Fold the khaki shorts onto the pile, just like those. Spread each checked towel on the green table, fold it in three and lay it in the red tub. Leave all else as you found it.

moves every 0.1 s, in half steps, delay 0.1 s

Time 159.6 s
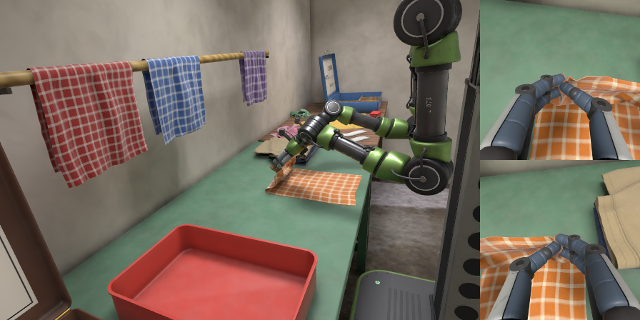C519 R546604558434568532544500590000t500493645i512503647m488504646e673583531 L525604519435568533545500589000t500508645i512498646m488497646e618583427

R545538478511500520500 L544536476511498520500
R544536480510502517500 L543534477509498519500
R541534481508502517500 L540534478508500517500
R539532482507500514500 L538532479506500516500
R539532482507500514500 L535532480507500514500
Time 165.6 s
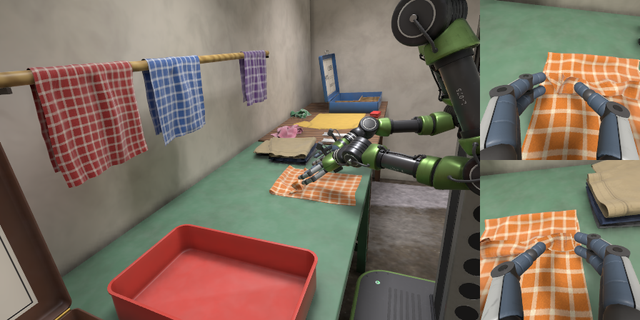C519 R568612547428559538546499589044t500469646i512530647m488530647e701573529 L548612508427559534543502590043t500531645i512470647m488470647e631574403

R469496506491504476500 L480498526487498479500
R469496506491504476500 L478496525487496479500
R469496506491502476500 L477496527486496478500
R468496508491502476500 L475496526486496478500
R466496507491502476500 L477496527486498476500
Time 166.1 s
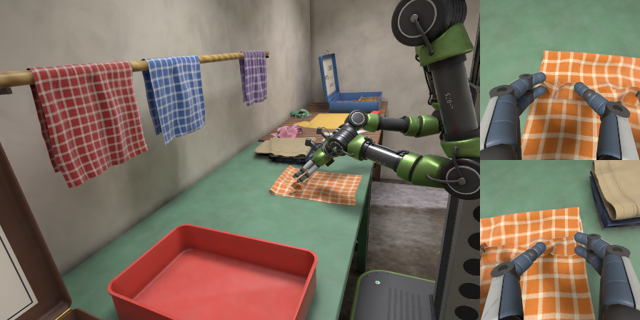C519 R562612548439571535547497588044t500469646i512530647m488530647e689578530 L544612513436572526542504591043t500531645i512470647m488470647e625579414

R465496509490504474500 L476496529486498476500
R464496508488504473500 L476498529485498476500
R463498510489502471500 L474500530485498474500
R460502511487500470500 L471502531484498471500
R459506513485500469500 L468506534484500471500
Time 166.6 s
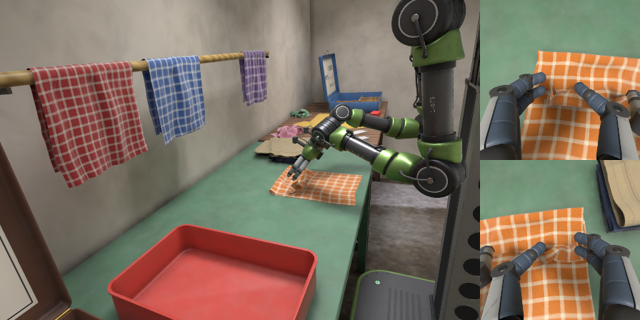C519 R555612549454584530548495588044t500469646i512530647m488530647e672583533 L539612518449584518541506591043t500531645i512470647m488470647e615583428

R459510514485500469500 L468510534485500469500
R459516514483500469500 L468514534485500469500
R462518512483500469500 L473518532483500469500
R468522508485500469500t500498500 L479522528485500469500
R478528501488500473500t500496500 L490526522485500474500t500504501
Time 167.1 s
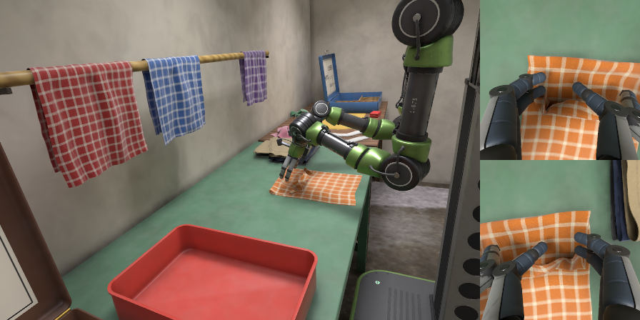C519 R548616553473594520546495588040t500473646i512530647m488530647e652584537 L532616524468594509543506590039t500527645i512470647m488470647e601584443

R486532496490500478500t500494500 L498532514489500480500t500506501
R495534491494500484500t500493500 L508534508491500485500t500507500
R504532486t500492500 L514532502493500490500t500508500
R514524482501500494500t500491500 L524524495t500509500
R522516479 L530514487t500510500
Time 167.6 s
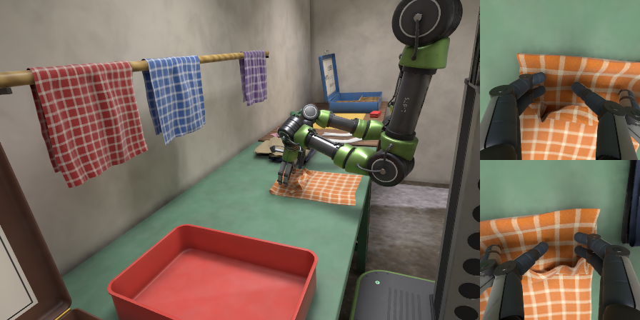C519 R548622553483598514546495589040t500473646i512530647m488530647e647583538 L532622524479598504543506590040t500527646i512470647m488470647e597583446

R533508475t500491499 L536506479
R538504473t500491499 L539502471t500509499
R540502474 L538502469t500508499
R539502476t500493500 L536500468
R538502479t500495500 L532500466
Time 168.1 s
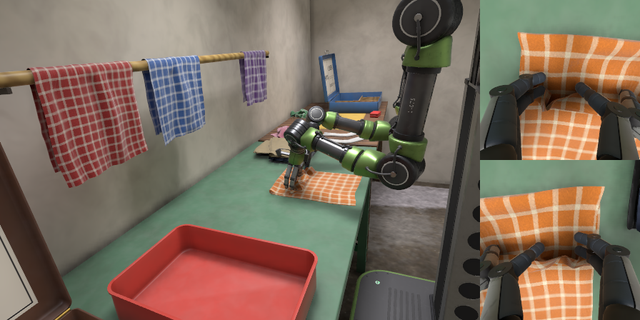C519 R555623549484598514545495589047t500465645i512530647m488530647e654584536 L538623518479598504543506590047t500534645i512470647m488470647e603584441

R539502482t500501500i500497499m500498500 L531500465t500503500i500501500m500501500
R540500485t500510499i500493499m500494499 L530500463t500493499i500504499m500504499
R540500485t500517497i500489497m500490497 L530500463t500485498i500509498m500509498
R540500485502500501500t500518496i500488497m500488497 L529500460501500503500t500479495i500514496m500514496
R541500486501500503500t500496501i500506501m500505501 L528500462t500501501i500496501m500496501
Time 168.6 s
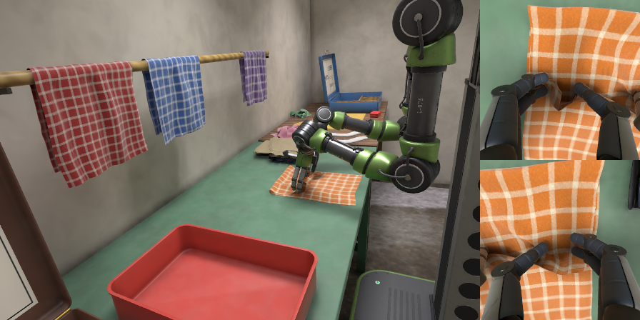C519 R562624546484598515546494589025t500479643i512520644m488521644e662584534 L544624511478598503543507590027t500523643i512479645m488478645e609584435

R541498487502500505500t500490503 L528500462502500505500
R541498487 L529500465
R537498486502500505500 L529498469502500505500
R535496485504500506500 L528496471504500506500
R533492484505500509500 L528490475503500508500
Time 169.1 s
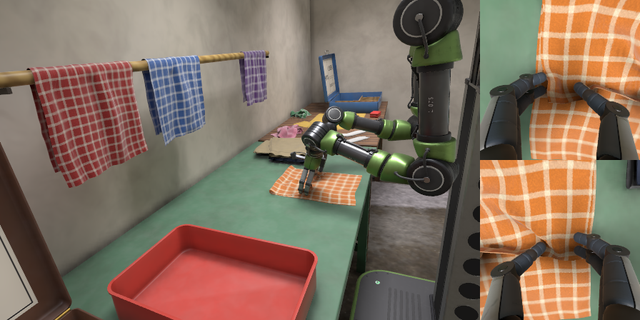C519 R569623543481597516546494589043t500469646i512529647m488529646e671583532 L549623505475597505543507590043t500530645i512471647m488471647e617583427

R532486486505500509500 L528486475505500509500
R532478486505500509500 L529478480504500511500
R531474485505500509500 L528474482504500511500
R528472486504500511500 L527472484504500511500
R525470487504500511500 L524470485505500509500
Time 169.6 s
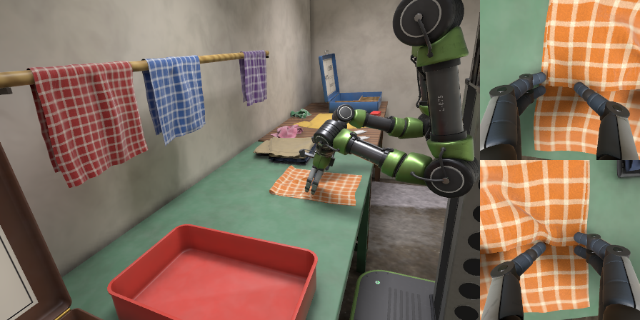C519 R575620541475595520546494588043t500469646i512529647m488529646e681581531 L555620501469595507543507590043t500531645i512471647m488470647e623581420

R525472489504500511500 L522472486507500510500
R521472492506500511500 L520472485506500511500
R519474491506500511500 L519474487506500511500
R517474490506500511500 L518474488506500511500
R517474492506500511500 L516474489506500511500
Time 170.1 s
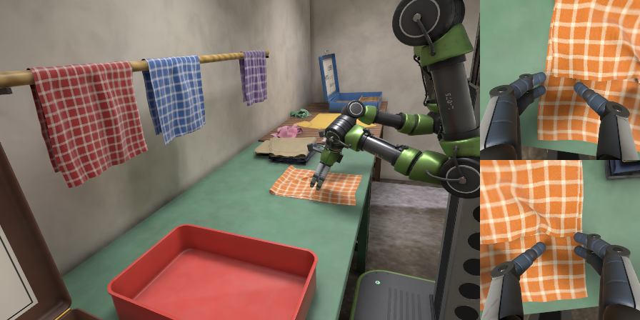C519 R579614539468592523547494588043t500469646i512529647m488529646e689578531 L558614498462592511542506591043t500531645i512470647m488470647e628578413

R516476494507502510500 L515476491504500511500
R513476495505500509500 L513476490504500511500
R513476495505500509500 L512476492505500509500
R511476494505500509500 L512476492505500509500
R511478496505500509500 L511478494505500509500
